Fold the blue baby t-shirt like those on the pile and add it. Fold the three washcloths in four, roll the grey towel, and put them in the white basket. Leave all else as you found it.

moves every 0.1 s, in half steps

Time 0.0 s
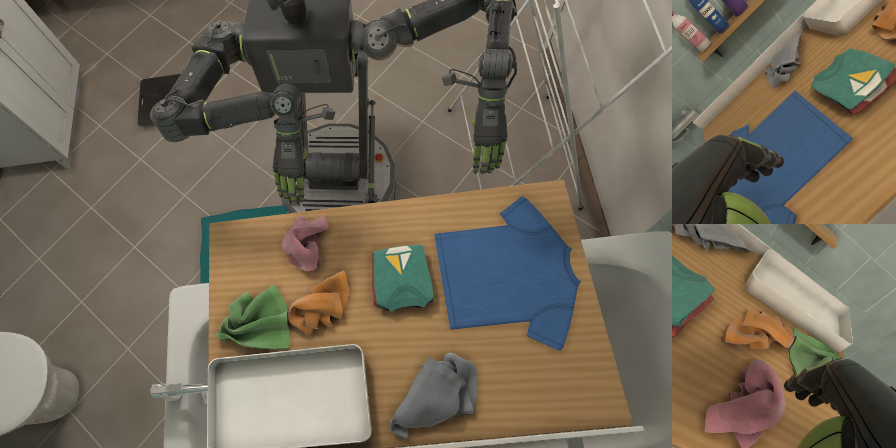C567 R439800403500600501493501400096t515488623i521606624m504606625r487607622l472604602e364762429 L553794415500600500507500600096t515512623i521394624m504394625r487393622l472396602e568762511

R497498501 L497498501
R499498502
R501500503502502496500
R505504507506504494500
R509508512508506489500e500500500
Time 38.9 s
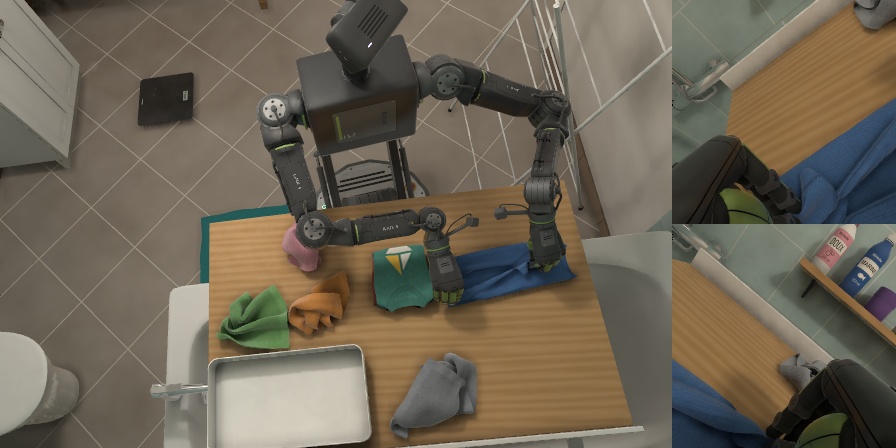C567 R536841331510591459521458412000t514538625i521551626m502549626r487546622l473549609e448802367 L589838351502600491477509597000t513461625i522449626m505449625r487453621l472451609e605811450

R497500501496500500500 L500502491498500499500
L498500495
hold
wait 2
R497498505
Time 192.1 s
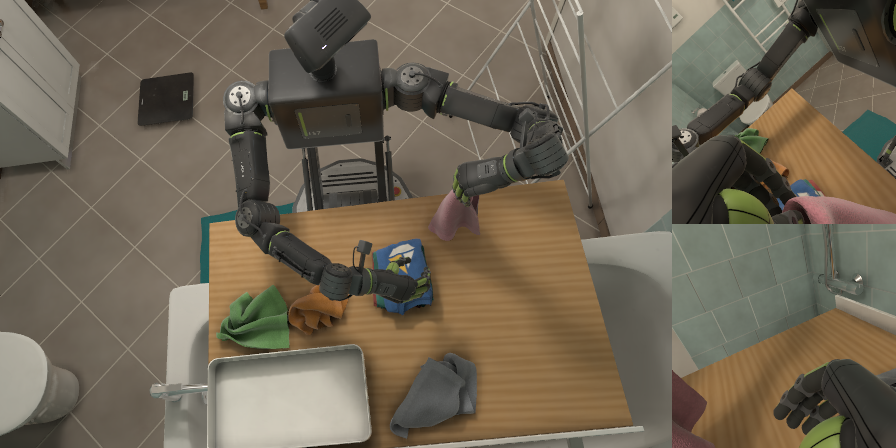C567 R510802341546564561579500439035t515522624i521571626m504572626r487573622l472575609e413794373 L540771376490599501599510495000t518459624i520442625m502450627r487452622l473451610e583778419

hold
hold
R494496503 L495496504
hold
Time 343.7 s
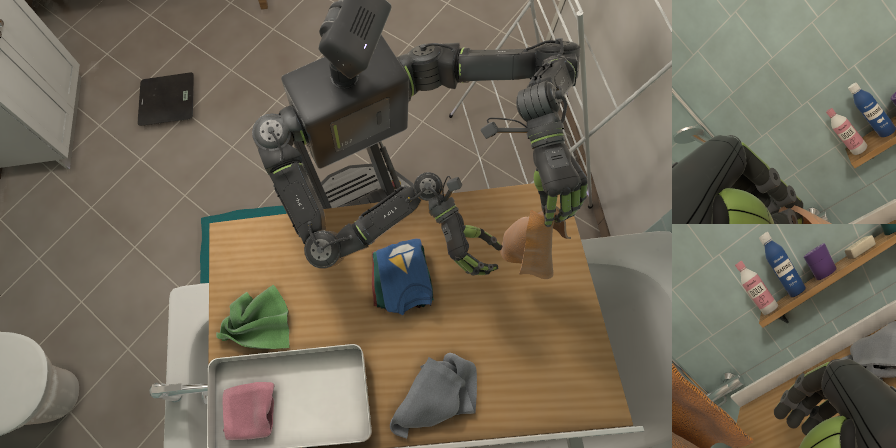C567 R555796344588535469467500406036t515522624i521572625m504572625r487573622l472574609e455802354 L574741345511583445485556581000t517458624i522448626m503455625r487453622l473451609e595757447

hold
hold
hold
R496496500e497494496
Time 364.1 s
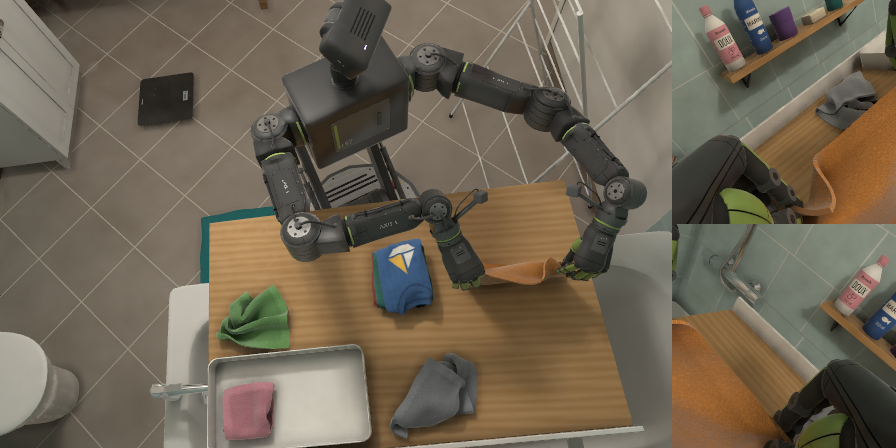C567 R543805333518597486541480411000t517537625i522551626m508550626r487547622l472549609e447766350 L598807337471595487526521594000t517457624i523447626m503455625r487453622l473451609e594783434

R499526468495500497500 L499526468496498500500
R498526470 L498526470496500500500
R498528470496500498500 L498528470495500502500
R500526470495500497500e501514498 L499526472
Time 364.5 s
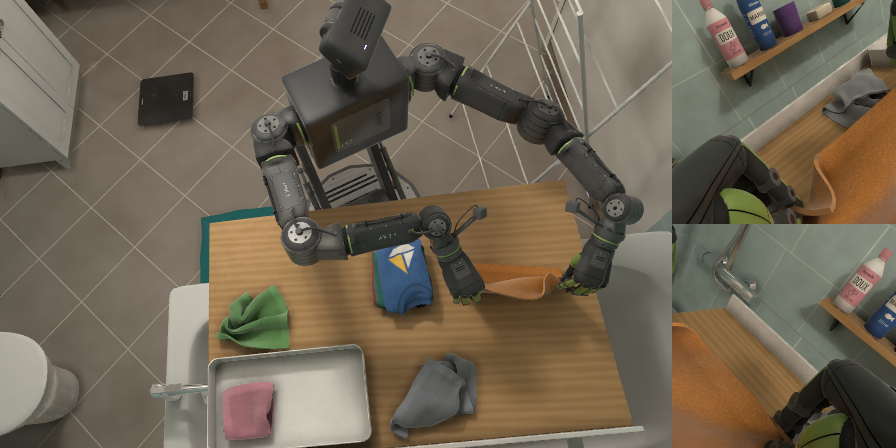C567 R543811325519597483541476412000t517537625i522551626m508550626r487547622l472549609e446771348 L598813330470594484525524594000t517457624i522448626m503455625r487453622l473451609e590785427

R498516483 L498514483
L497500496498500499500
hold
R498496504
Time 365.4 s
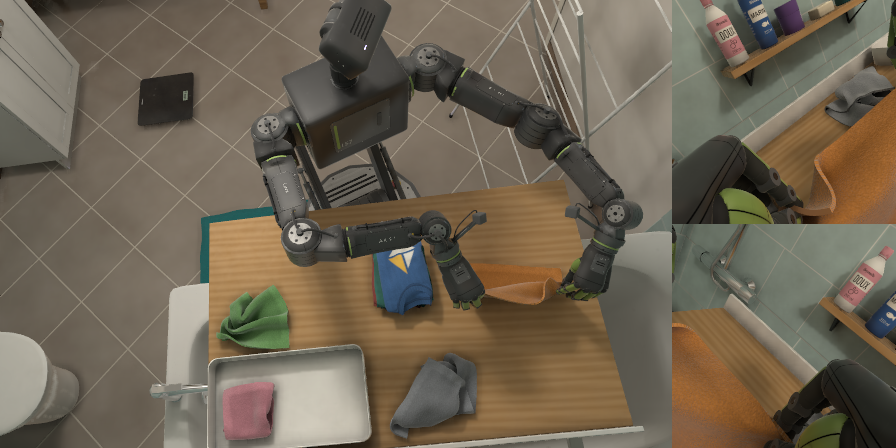C567 R543813324519596482541475412000t517537625i522551626m508550626r487547622l472549609e446771348 L598814328470594483525525593000t517457624i522448626m503455625r487453622l473451609e588786424

hold
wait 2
R501510507495502497500 L498508499497502501500
R505522516491504495500 L502520496494504503500
R506526519490504497500 L505526496492506502500
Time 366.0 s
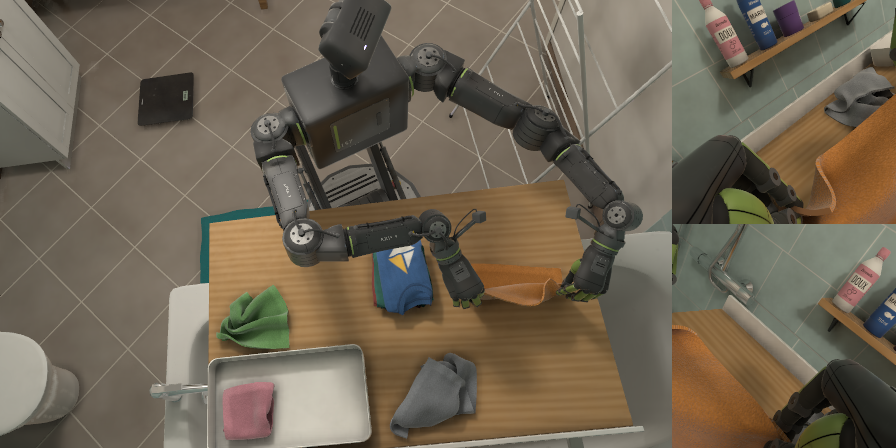C567 R544815325520596479539473412000t517537625i522551626m508550626r487547622l472549609e447773348 L599816328469593482526526593000t517457624i522448626m503455625r487453622l473451609e587787422

R506526519488504496500 L504526497492504502500
R505526521489504494500 L503524499492504502500
R506526523489504494500 L501522503490504501500
R505526525490504497500 L500522509490504501500
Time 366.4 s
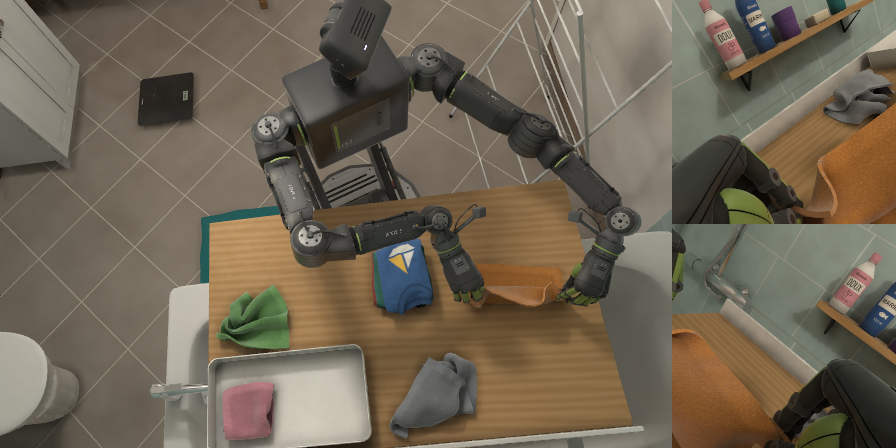C567 R546821329523593470535463414000t517537625i522551626m508550626r487547622l472549609e450777349 L600823326466591476529534589000t517457624i522448626m503455625r487453622l473451609e584790420

R504526530489506499500e527512510 L501522514490504501500
R503526531489506499500 L503520520487506502500
R505526532490504497500 L502518522487506502500
R504526534490504497500 L499520522488504501500
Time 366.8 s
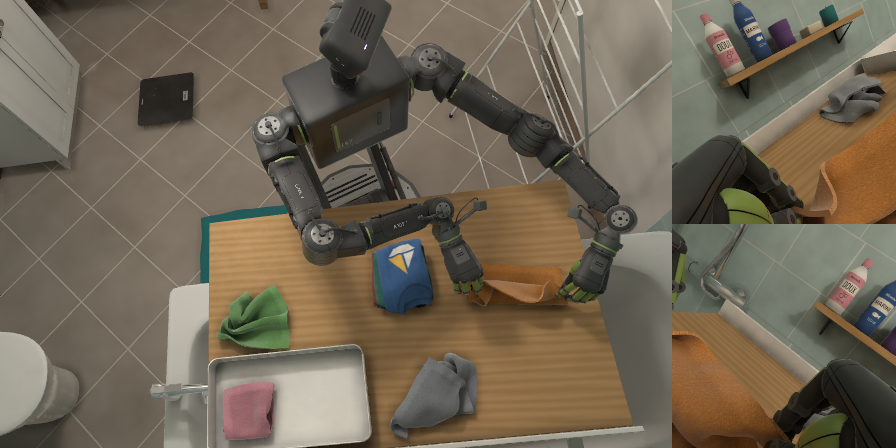C567 R548828335523590462531456416000t517537625i522552626m508550626r487547622l472549609e456781351 L602828329464588470532542585000t517457624i522448626m503455625r487453622l473451609e586795424

R503524533489506499500 L498520524490504501500
R503524536489506499500 L501518528490504501500
R503524536491506500500 L500518530489502503500
R501526537491506500500e526544519 L499518531492502502500e513522534
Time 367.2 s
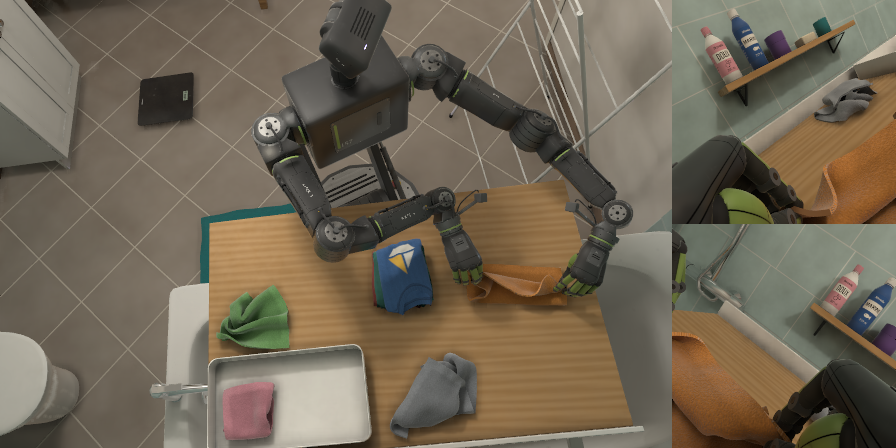C567 R549833343522586455527450418000t517537625i522552626m508550627r487547622l472549609e462786355 L602833335462585464533549581000t517457624i522448626m503455625r487453622l473451609e589802431

R501524537491506500500e521558520 L499516531492502502500e512518532
R501524537491506500500e522556523 L499516531492502502500e508520532
R503520533492506498500e521548525 L498516529492502502500
R500512521e512530516 L499508518
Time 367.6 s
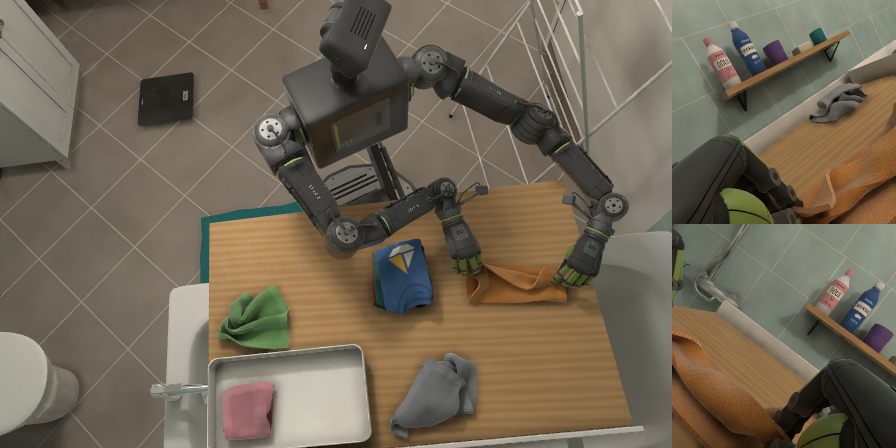C567 R550839350521583448523444420000t517537624i522552626m508550627r487547622l472549609e467797360 L603837341460582460534554577000t517457624i522448626m503455625r487453622l473451609e592806439

L496500507
hold
R497498501
hold
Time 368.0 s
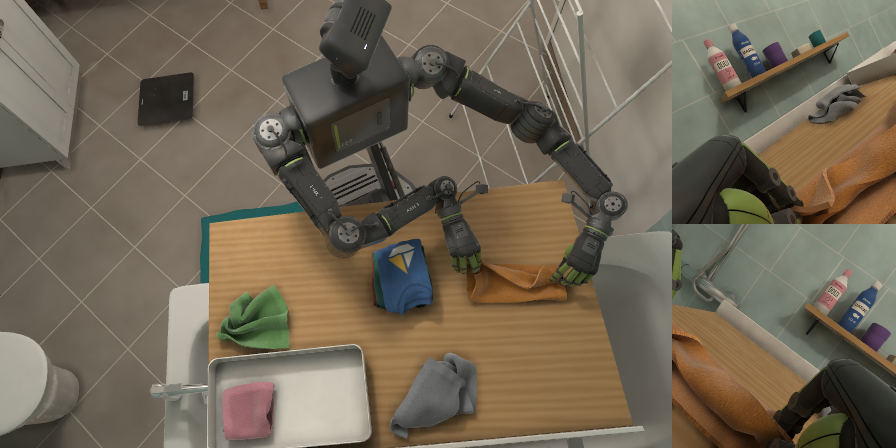C567 R550839351521583448523444420000t517537624i522552626m508550627r487547622l472549609e467799360 L603837341460582459534554577000t517457624i522448626m503455625r487453622l473451609e592807440

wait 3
Lt504465480i496525488
R497498501498500499500 Lt502477488i497516493m501501497r500494500l498495501
Lt499500497i499498498m501487500r500487500l498485501
Lt499517501i499485500m500481501r500479500l498480501
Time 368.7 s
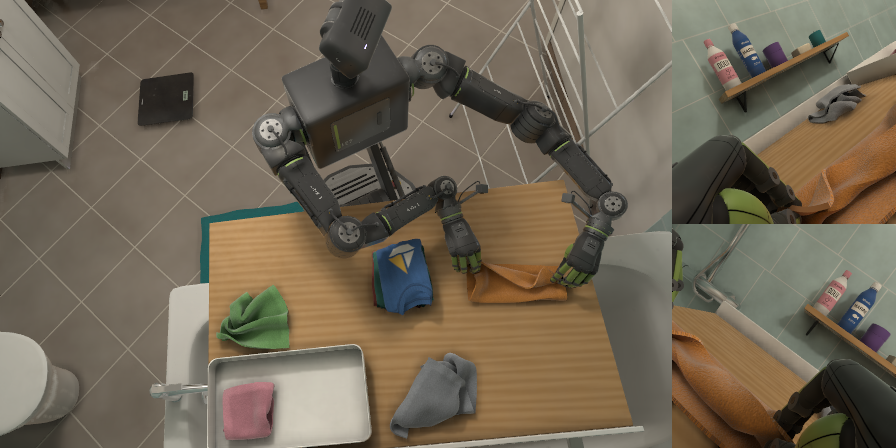C567 R550839351521582447523443421000t517537624i522552626m508550627r487547622l472549609e467799360 L603837341460582459534554577000t516456623i521445627m503452624r487448622l471445610e592807440

Lt499521502i500484499m500478502l501486499
Lt498523502i499486498m501481501
Lt499509500i500495499m501492500r500496500l502496499
Lt500501500m501499500
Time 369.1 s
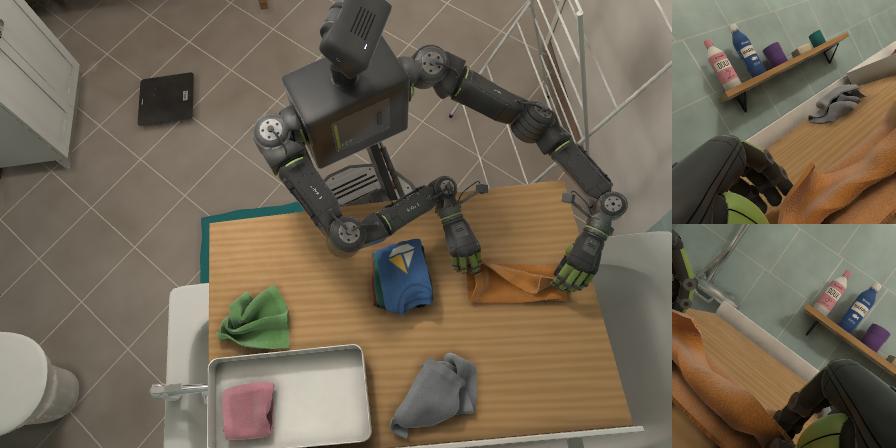C567 R550839351521582447523443421000t517537624i522552626m508550627r487547622l472549609e467799360 L603837341460582459534555577034t515478624i521429625m504429625r487431622l472431609e592807440

hold
Lm500501500l500499500
hold
L501496503
L502496505
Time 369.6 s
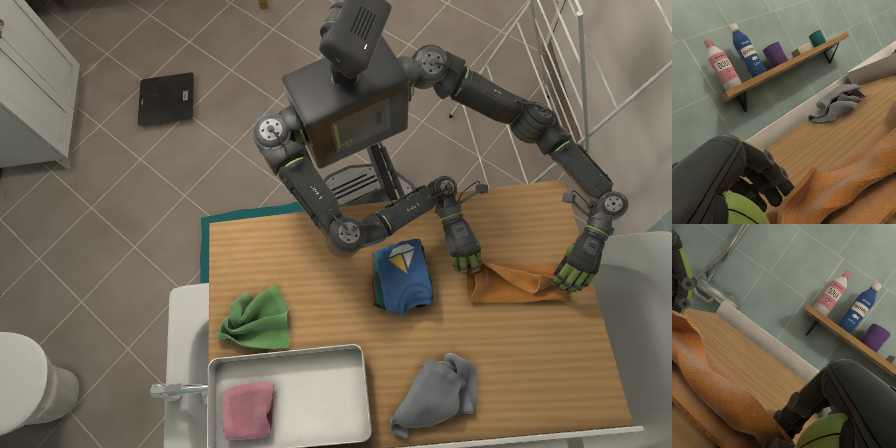C567 R550839351521582447523443421000t517537624i522552626m508550627r487547622l472549609e467799360 L603837342460582459534555577031t515476624i521430625m504430625r487430622l473428609e592807440

L502496505
L502496508
L503494506
L503494506
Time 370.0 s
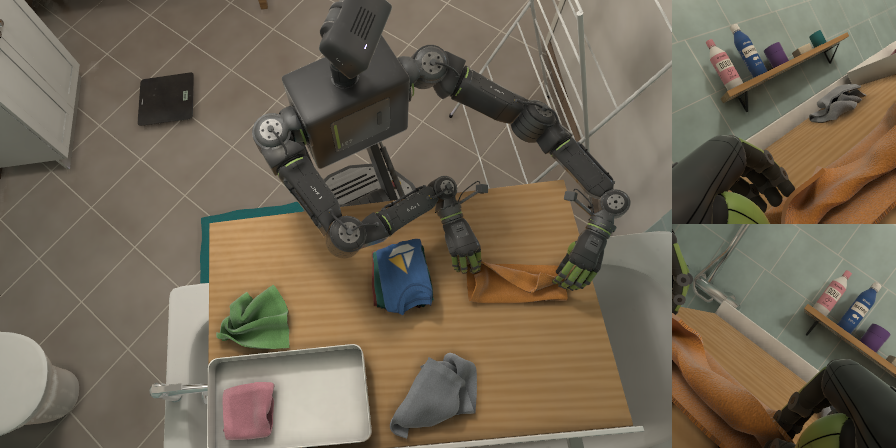C567 R550839351521582447523443421000t517537624i522552626m508550627r487547622l472549609e467799360 L605837343460582459534555577031t515476624i521430625m504430625r487430622l473428609e592807440

hold
hold
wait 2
L505490512502496496500
L514482521505492491500
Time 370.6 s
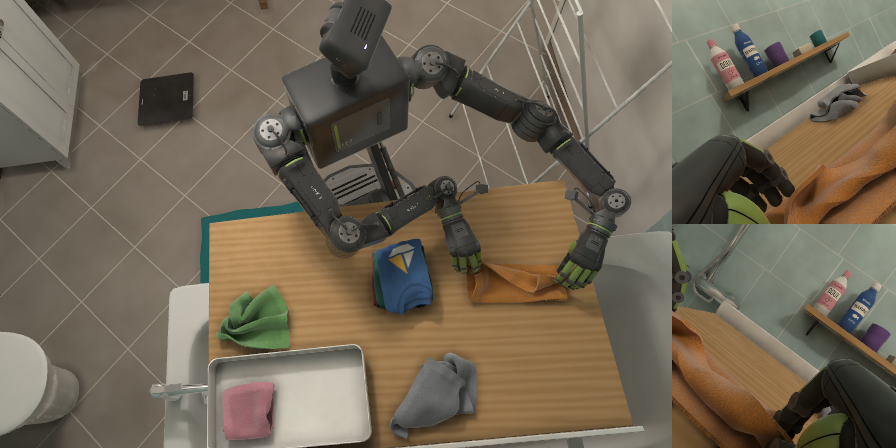C567 R550839351521582447523443421000t517537624i522552626m508550627r487547622l472549609e467799360 L605836344461583459533554577031t515476624i521430625m504430625r487430622l473428609e593806442

L516478525507490490500
L514476521507490490500
L507472517507494490500
L499466515507496490500
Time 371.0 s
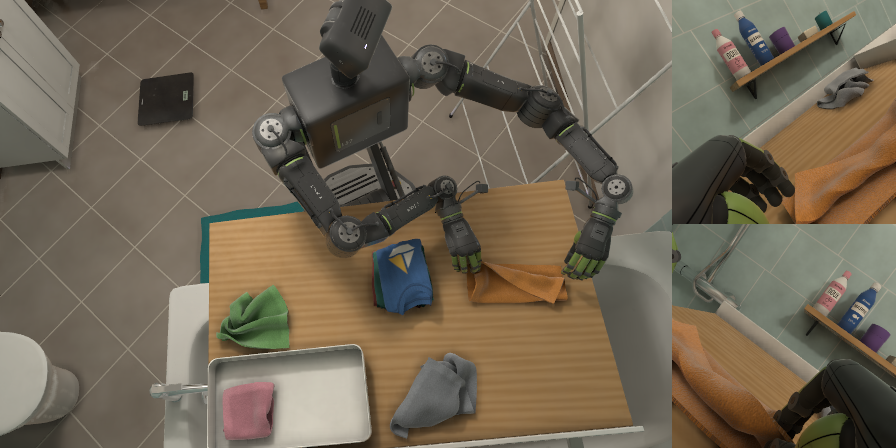C567 R550839351521582447523443421000t517537624i522552626m508550627r487547622l472549609e467799360 L609832348470587462532547582031t515476624i521430625m504430625r487430622l473428609e597803450

L492464514507496490500
L490462515505498491500
L490462515505498491500
L490462515507498490500
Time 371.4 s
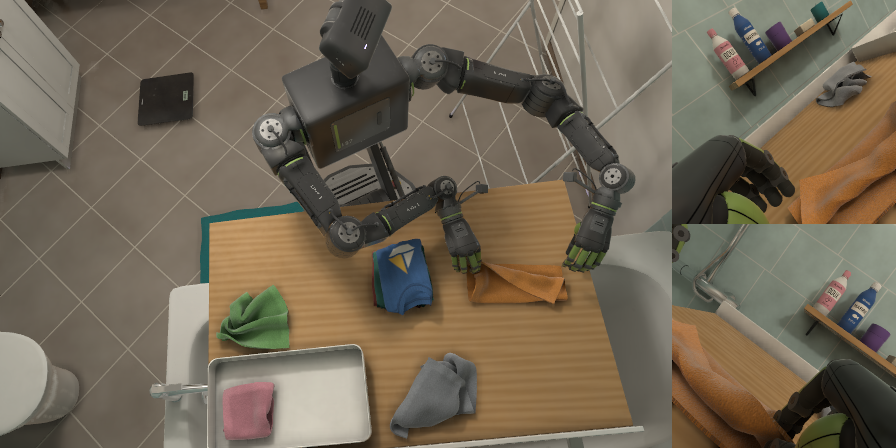C567 R550839351521582447523443421000t517537624i522552626m508550627r487547622l472549609e467799360 L608825352477591466533541585031t515476624i521430625m504430625r487430622l473428609e599798455

L489462512507498490500e508470515
L489464512507498492500
L493476508503498495500
hold
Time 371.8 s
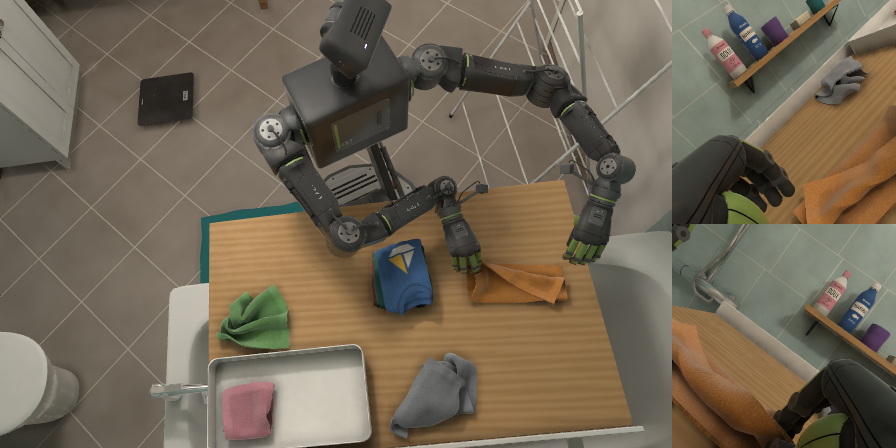C567 R550839351521582447523443421000t517537624i522552626m508550627r487547622l472549609e467799360 L607818354483594469533535588031t515476624i521430625m504430625r487430622l473428609e601793458

hold
L490504481508492498500
L481510463517482493500
L479510455518478492500
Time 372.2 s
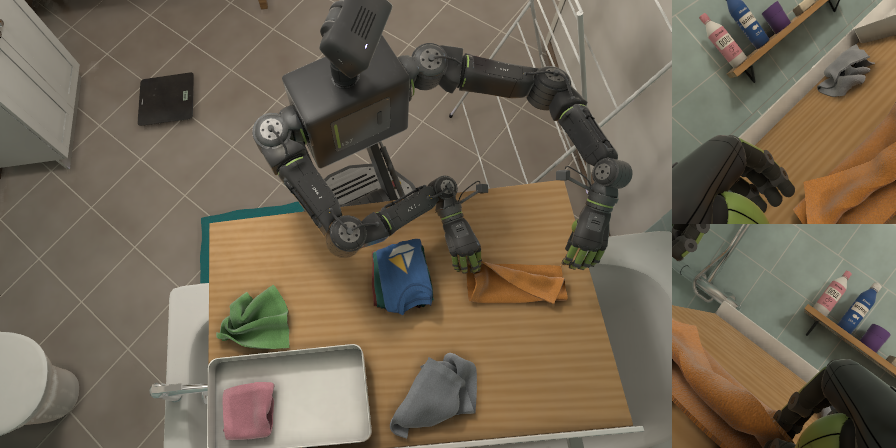C567 R550839351521582447523443421000t517537624i522552626m508550627r487547622l472549609e467799360 L606820350487596475528528592031t515476624i521430625m504430625r487430622l473428609e600792454

L482508454518478492500
L481510456518478492500
L481510456518478492500
L482510458518478492500
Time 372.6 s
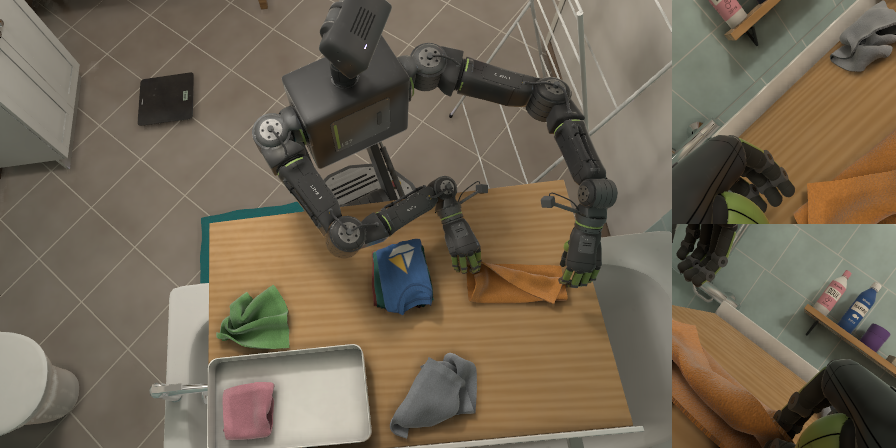C567 R550839351521582447523443421000t517537624i522552626m508550627r487547622l472549609e467799360 L602823340495599487513513598031t515476624i521430625m504430625r487430622l473428609e597789443

L485512460517480493500
L487514466514484494500
L487516470511486497500
L488518475512488499500
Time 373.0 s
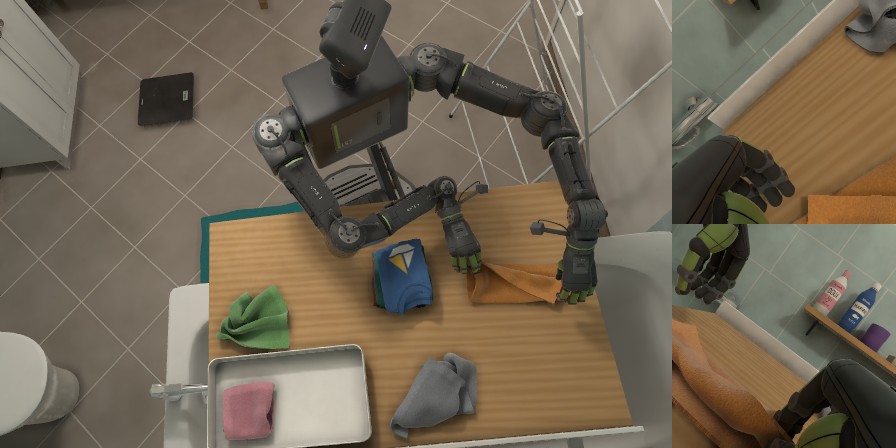C567 R550839351521582447523443421000t517537624i522552626m508550627r487547622l472549609e467799360 L600827332500600498500502600031t515476624i521430625m504430625r487430622l473428609e592786431

L489520478512490499500
L490520481510490499500
L491518484510490499500
L493518487
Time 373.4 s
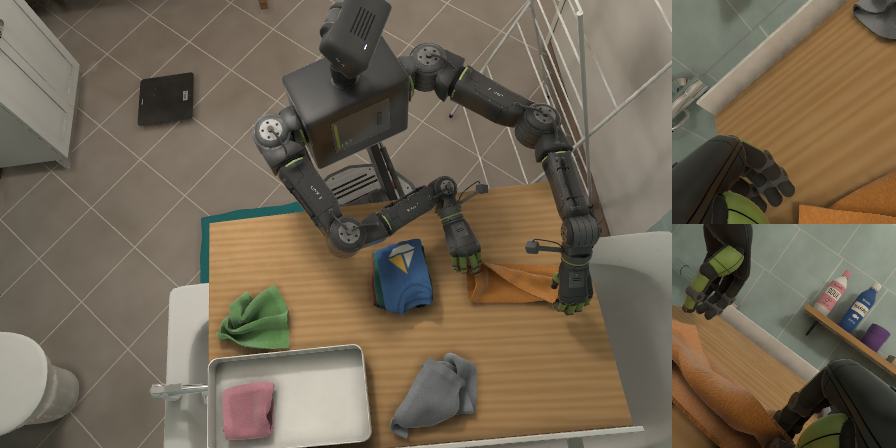C567 R550839351521582447523443421000t517537624i522552626m508550627r487547622l472549609e467799360 L599832328500600507492493599031t515476624i521430625m504430625r487430622l473428609e587786423

L495518493
L496518500
L496518503
L498518504500500500500
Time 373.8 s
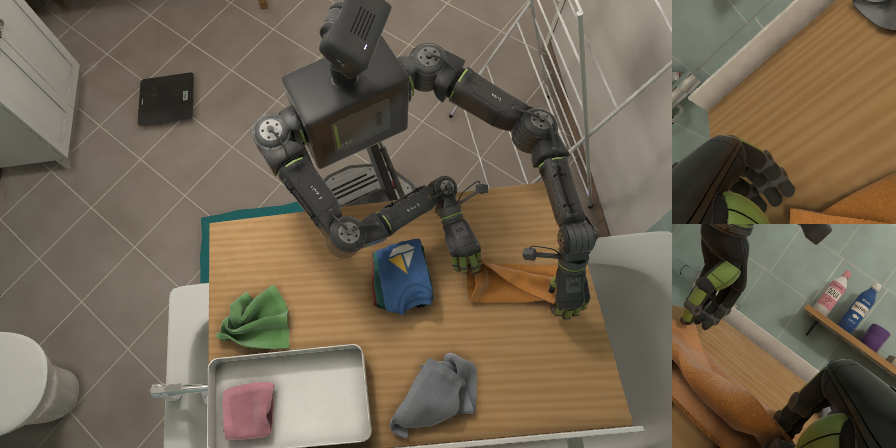C567 R550839351521582447523443421000t517537624i522552626m508550627r487547622l472549609e467799360 L598836327500600508492492599031t515476624i521430625m504430625r487430622l473428609e586788422

L499516502
L497508501
hold
hold
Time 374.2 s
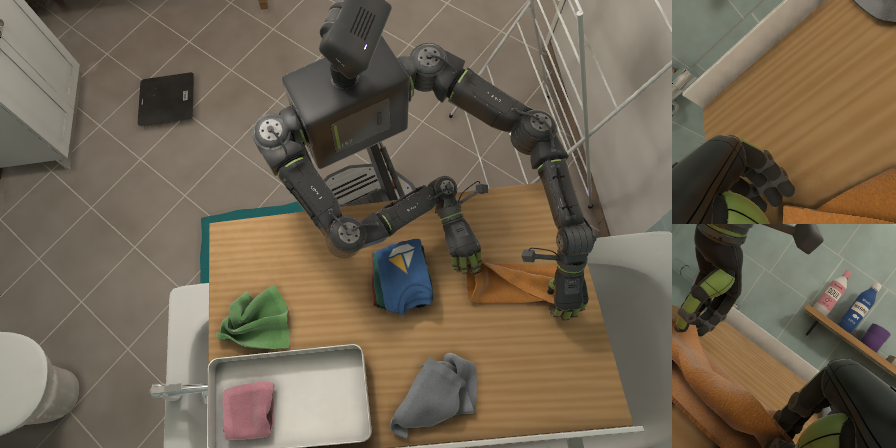C567 R550839351521582447523443421000t517537624i522552626m508550627r487547622l472549609e467799360 L598839327500600508492492599031t515476624i521430625m504430625r487430622l473428609e586790422

hold
L497498501
Lt500495500i500504500m500505500r500506500l500505500
L496498503
Lt500495500m500505500r500506500l500505500
L497496505t500495500i500504500m500505500r500506500l500505500
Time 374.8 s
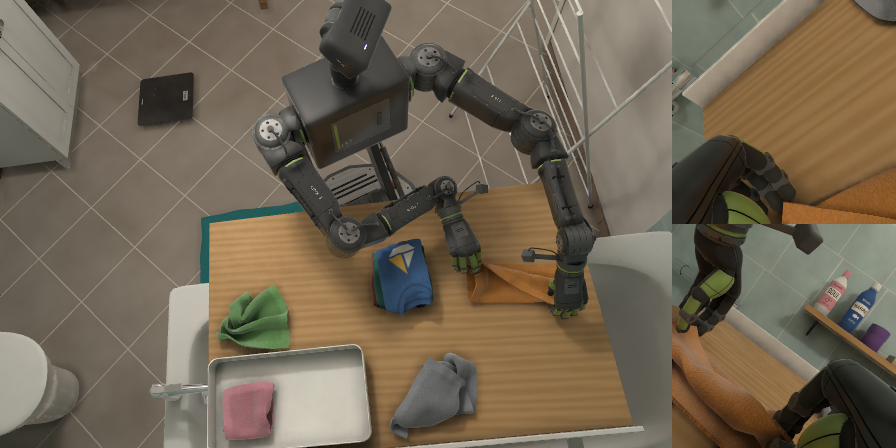C567 R550839351521582447523443421000t517537624i522552626m508550627r487547622l472549609e467799360 L598839327500600508492492599022t515471624i521434625m504435625r487436622l472433609e586790422

L498496508m500505500r500506500l500505500
L497496510t500496500i500504500m500505500r500506500l500505500e505496507
L495494509t500496500i500504500m500505500r500506500l500505500e505490503
L496490507t500495500i500504500m500505500r500506500l500506500e503494506
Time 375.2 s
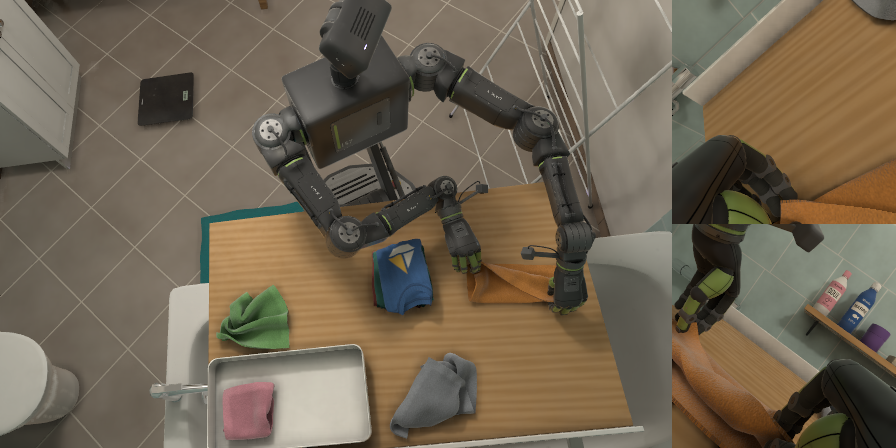C567 R550839351521582447523443421000t517537624i522552626m508550627r487547622l472549609e467799360 L598839329500600508492492599012t515466624i521438625m504441626r487443622l472439609e587789424

L498490508t500495500i500504500m500506500r500506499l500506500
L496492507t500495500i500504500m500506500r500506499l500506500
L496490507t500495500i500504501m500506500r500506500l500506500
L497490505t500495499i500504500m500506499l500506500
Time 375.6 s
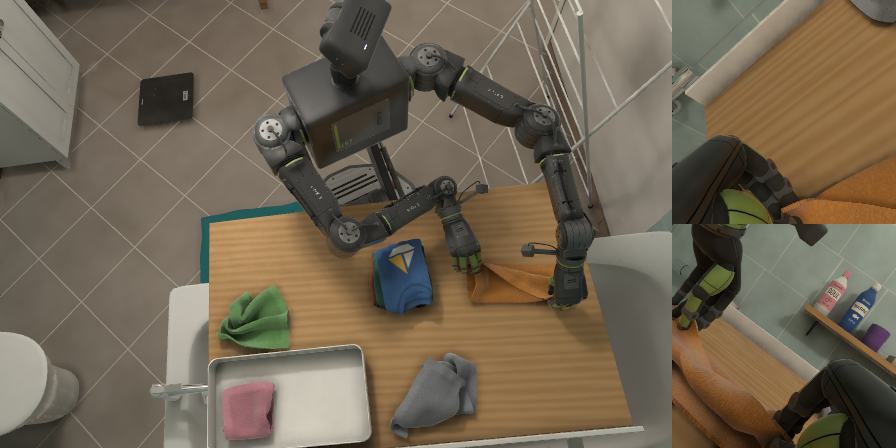C567 R550839351521582447523443421000t517537624i522552626m508550627r487547622l472549609e467799360 L598837330500600508492492599002t515462625i521443626m504447626r487451622l472447610e588788425

L497492505t500493500i500506500m500506499
Lt500495499i500508499
Lt500496499
Lt500493498i500505499
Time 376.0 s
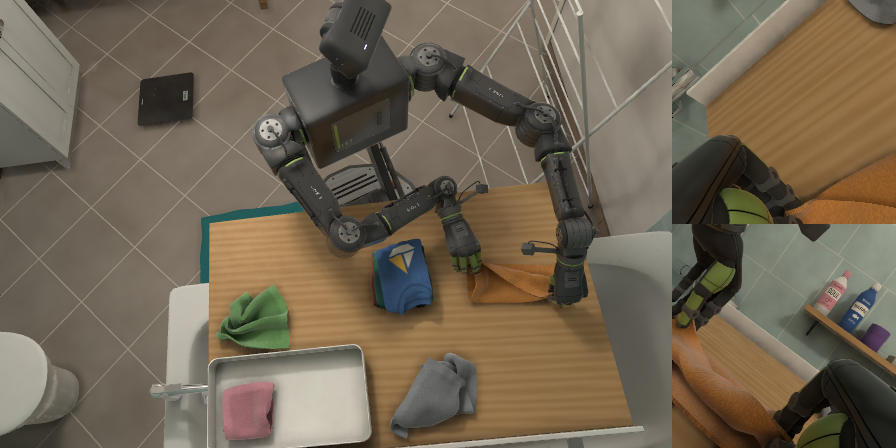C567 R550839351521582447523443421000t517537624i522552626m508550627r487547622l472549609e467799360 L598837331500600508492492599001t515463626i521446627m504449627r487453622l472451610e589788426

Lt502477492i499510496m501508496
Lt504463484i498517492m501512494
Lt506455475i497522488m501515491
Lt506457476i497522489
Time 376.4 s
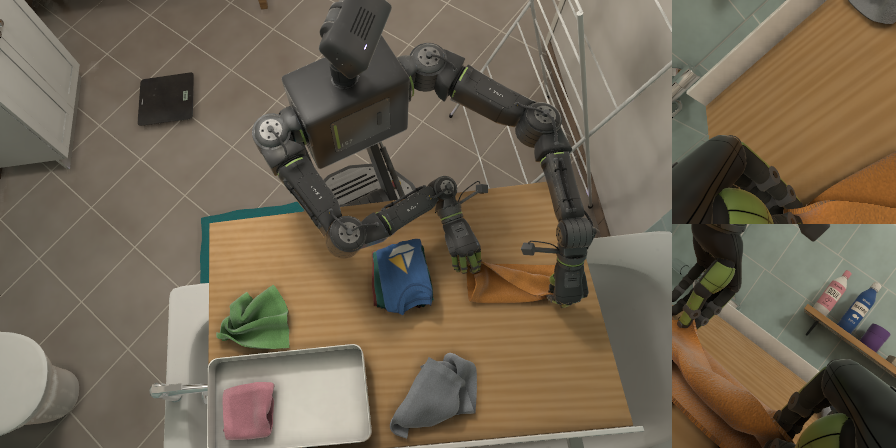C567 R550839351521582447523443421000t517537624i522552626m508550627r487547622l472549609e467799360 L598837331500600508492492599000t515460625i522449626m504448628r487453622l472451610e589788426

hold
Li497521489
L496496503
L498490508493506501500
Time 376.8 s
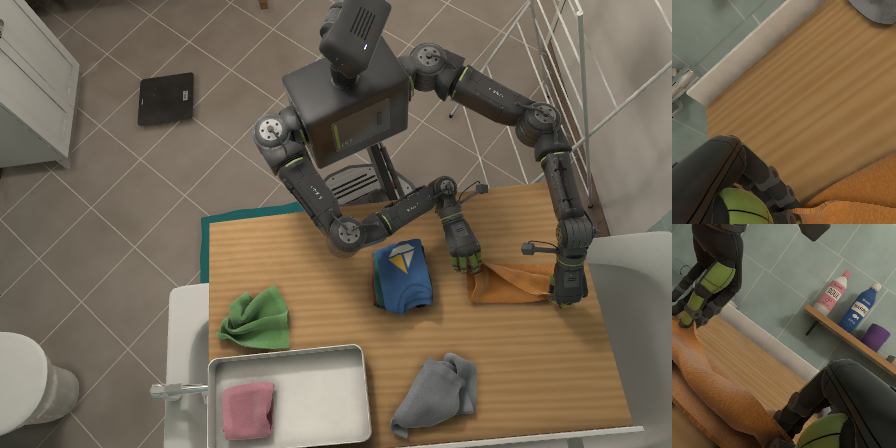C567 R550839351521582447523443421000t517537624i522552626m508550627r487547622l472549609e467799360 L598836331500600507493493599000t515458625i521449625m505447628r487453622l472451610e589788426

L501484514484510500500
L502482517481512501500
L500482516481514501500
L499484515482514499500
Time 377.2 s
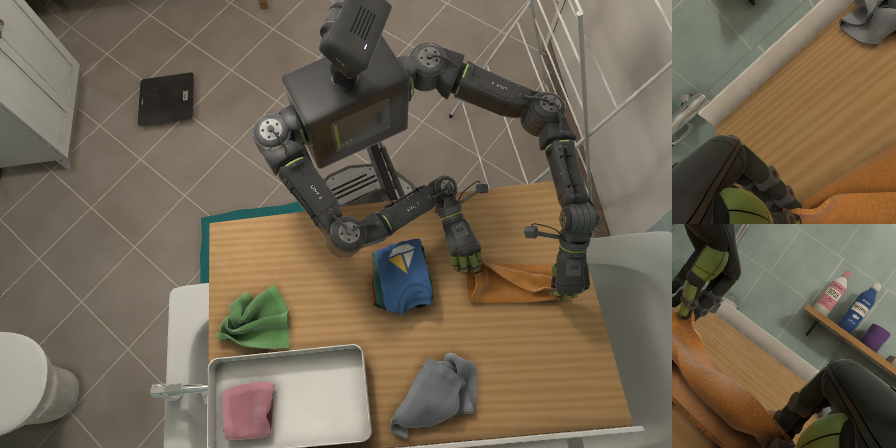C567 R550839351521582447523443421000t517537624i522552626m508550627r487547622l472549609e467799360 L599833333499600493502507600000t515458625i521450625m505447628r487453622l472451610e594790434

L499484515482512499500
L500484516481512501500
L501482514483512502500
L500490509491508500500
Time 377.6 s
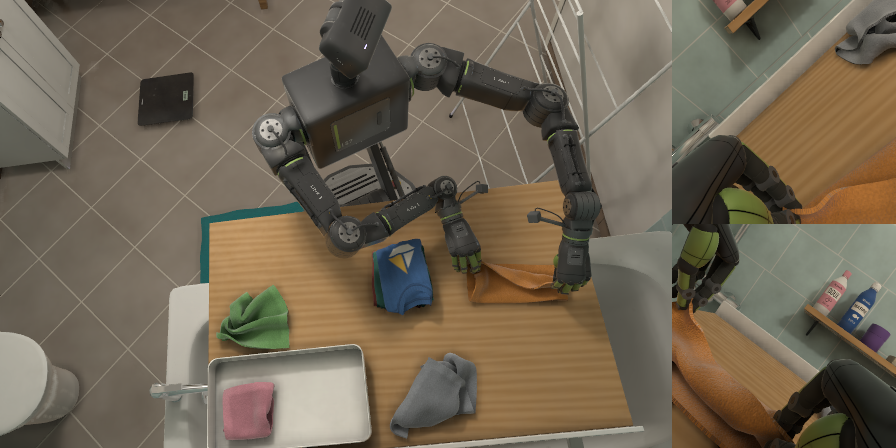C567 R550839351521582447523443421000t517537624i522552626m508550627r487547622l472549609e467799360 L600830336498598481511519598000t515457624i521450625m505447627r487453622l472451610e597792442

L498494504t506461478
hold
hold
R495484488506500501500e491504495 L501490494498500504500
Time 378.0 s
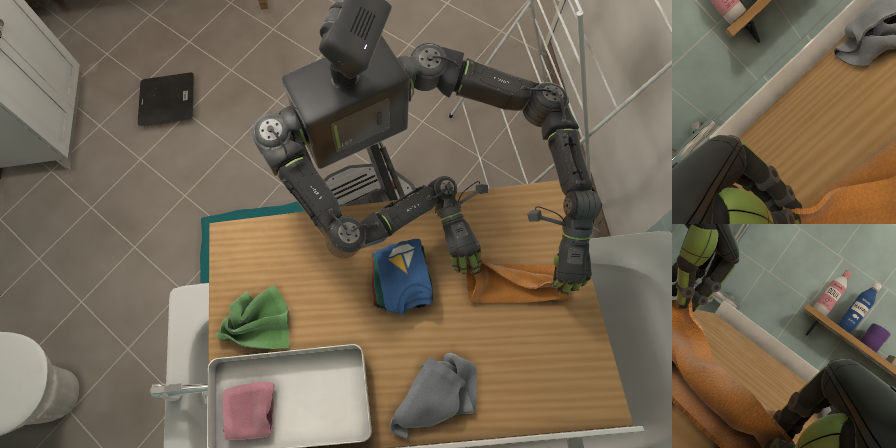C567 R550839351521582447523443421000t517537624i522552626m508550627r487547622l472549609e467799360 L599830336498598481511520597000t515457624i521449625m505447628r487453622l472451610e597792443

R495470475511502501500 L505482487497498505500
R494466469512502502500 L505480482497498505500
R496466470512502502500 L505478482497498505500
R496466473513502500500 L506478485497498505500
